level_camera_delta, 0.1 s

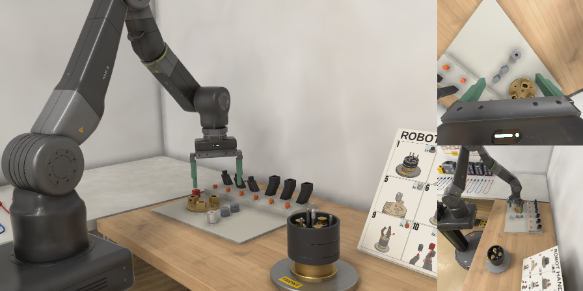R -19 356 1296, 0 100 0, -100 0 -9, 110. Base. Camera 466, -1 19 98, 100 4 0

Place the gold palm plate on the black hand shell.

R475512550501489501500 B500500500
